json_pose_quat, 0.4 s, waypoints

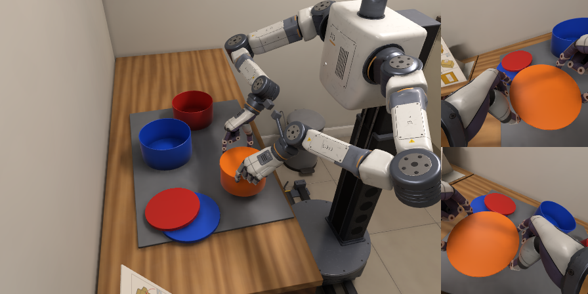R 473 56 136, 3 33 -94, 100 -6 1, 49, tips 0 4 123, 11 93 125, 6 45 63, -10 42 57, -21 41 52. L 466 184 136, 6 -33 -94, -99 -16 0, 51, tips 0 -3 122, 11 -94 124, 6 -44 71, -10 -41 63, -22 -40 57. Base. Camera 739 955 935, -17 -75 -64, -97 23 -1
{"right": {"position": [0.473, 0.056, 0.136], "rotation": [0.112, -0.718, -0.676, -0.125], "gripper": 0.049, "thumb": [0.000, 0.004, 0.123], "index": [0.011, 0.093, 0.125], "middle": [0.006, 0.045, 0.063], "ring": [-0.010, 0.042, 0.057], "little": [-0.021, 0.041, 0.052]}, "left": {"position": [0.466, 0.184, 0.136], "rotation": [0.109, 0.751, -0.638, 0.130], "gripper": 0.051, "thumb": [0.000, -0.003, 0.122], "index": [0.011, -0.094, 0.124], "middle": [0.006, -0.044, 0.071], "ring": [-0.010, -0.041, 0.063], "little": [-0.022, -0.040, 0.057]}, "base": [0.000, 0.000, 0.000]}

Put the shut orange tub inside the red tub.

{"right": {"position": [0.495, -0.082, 0.199], "rotation": [0.114, -0.748, -0.641, -0.132], "gripper": 0.034, "thumb": [0.015, 0.011, 0.125], "index": [0.015, 0.084, 0.126], "little": [-0.021, 0.041, 0.051]}, "left": {"position": [0.500, 0.028, 0.199], "rotation": [0.127, 0.713, -0.677, 0.128], "gripper": 0.048, "thumb": [0.015, -0.003, 0.124], "index": [0.016, -0.089, 0.125], "ring": [-0.010, -0.041, 0.062], "little": [-0.021, -0.040, 0.056]}}
